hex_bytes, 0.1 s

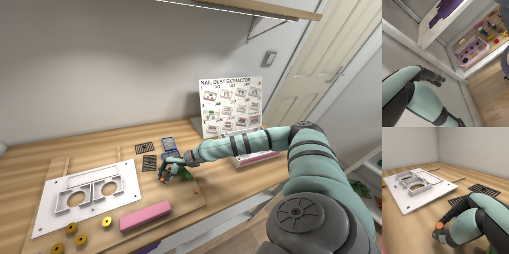R -49 497 286, -41 71 -58, -81 0 58, 3, tips 13 28 104, 13 50 105, 6 37 56. L -256 855 -303, 0 100 0, 59 0 -80, 81, tips 13 10 103, 18 -89 104, 3 -89 105. Base. Head -37 31. Camera 1324, 7 63 77, 99 -11 0

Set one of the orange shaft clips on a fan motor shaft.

7F17FB817800800800FFF800800800800800800800800800800800800800800800000800800800800800800800800800800800800800800
